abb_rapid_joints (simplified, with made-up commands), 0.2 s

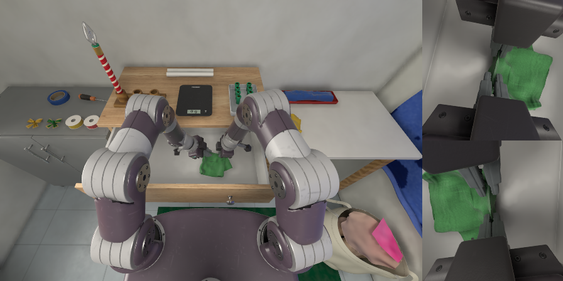R joints -15 33 39 88 47 10 -122, 459 -52 28, 18 18 -97, 98 1 18, 5. L joints -8 36 43 85 90 31 -170, 461 15 32, 17 -55 -82, -98 -1 -20, 9. Torso joints 695. Base. Head 0 55. Camera 15 0 783, 57 0 -82, 0 -100 0
T_ROB_R: MoveAbsJ [-15.3,33.2,39.5,88.0,46.9,9.7,-122.2], v10, fine, tool0;
T_ROB_R: g_MoveTo 5.5;
T_ROB_L: MoveAbsJ [-8.2,36.1,42.9,84.5,90.1,31.1,-170.3], v10, fine, tool0;
T_ROB_L: g_MoveTo 9.1;
Set_torso [695.2];
Set_base [0.0,0.0,0.0];
Set_head [0.1,55.1];

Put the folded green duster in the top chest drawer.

T_ROB_R: MoveAbsJ [-15.2,31.2,43.2,85.8,49.5,9.1,-124.9], v80, fine, tool0;
T_ROB_R: g_MoveTo 25.8;
T_ROB_L: MoveAbsJ [-8.2,35.6,44.0,83.9,91.6,31.0,-172.2], v30, fine, tool0;
T_ROB_L: g_MoveTo 25.8;
Set_base [0.1,-0.2,0.0];
Set_head [0.2,55.0];
